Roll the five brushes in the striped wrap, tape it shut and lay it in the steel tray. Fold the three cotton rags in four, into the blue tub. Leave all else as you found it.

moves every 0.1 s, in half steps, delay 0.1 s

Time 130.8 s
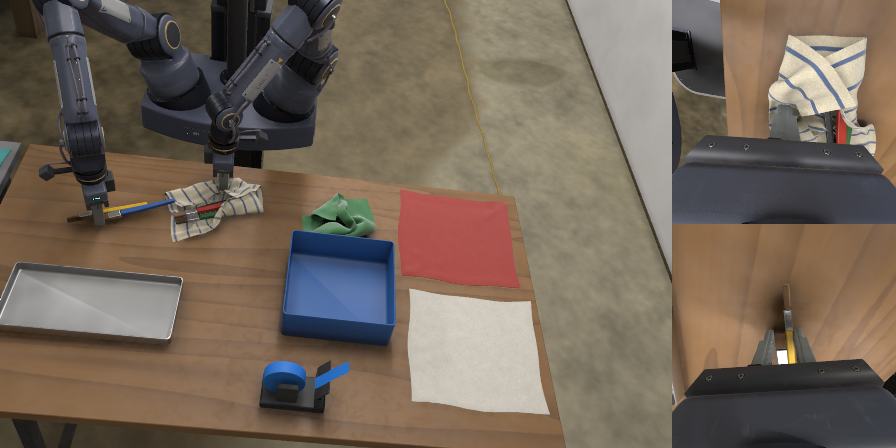C547 R393810528500600500462500593028e374707590 L463812565500600500508500400000e507694590

R489498496
R497498500
hold
hold
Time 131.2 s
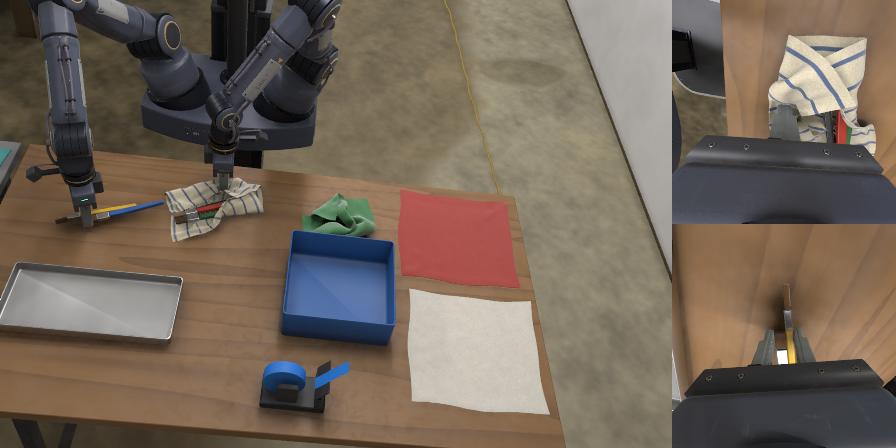C547 R390810527500600500462500593028e373707590 L463812565500600500508500400000e507694590

hold
hold
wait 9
R488494510500508500500
R474490519500516500500
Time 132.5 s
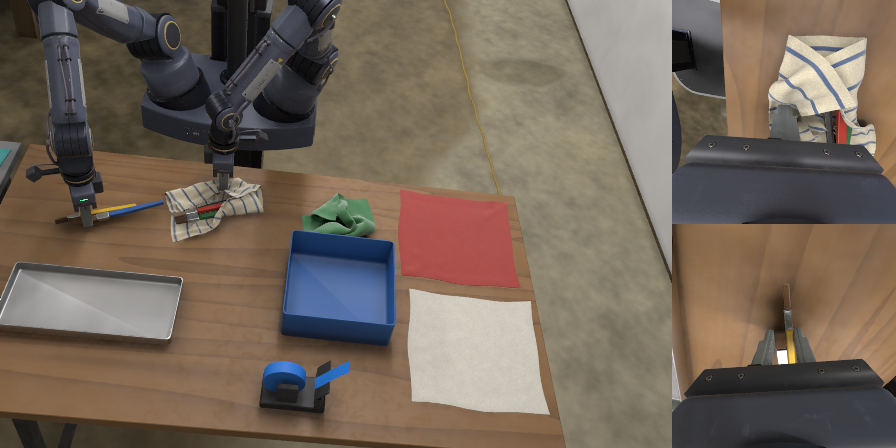C547 R389809528500600500464500593028e373707591 L463812565500600500508500400000e507694590

R463486531500518500500
R458488541500518500500
R459492551500520500500
R465498561500522500500
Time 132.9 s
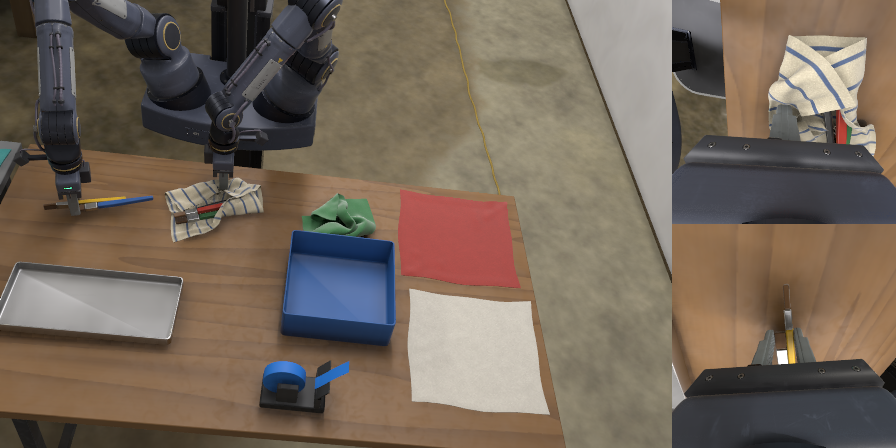C547 R380807536500600500478500598028e370702599 L463812565500600500508500400000e507694590

R467500573500522500500
R470500578500522500500
R474502572500524500500
R481504555500522500500
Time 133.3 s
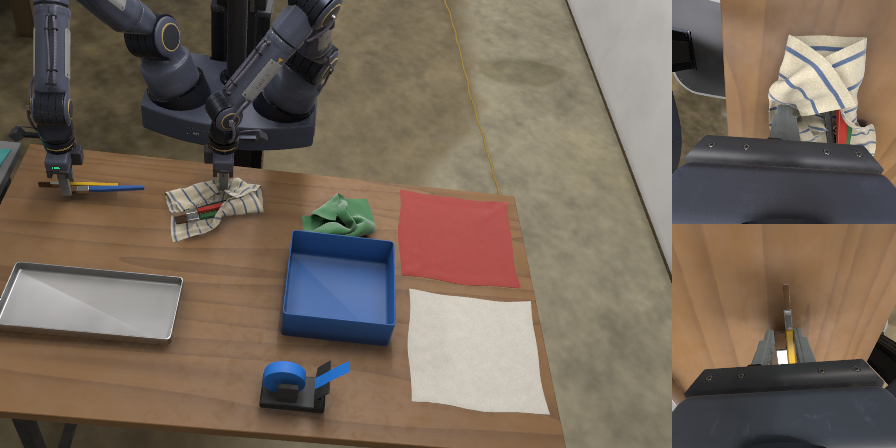C547 R374808552500600500496500600028e369696609 L463812565500600500508500400000e507694590

R487508537500514500500
R493512522
R496514514501502502500
R498512510500502500517
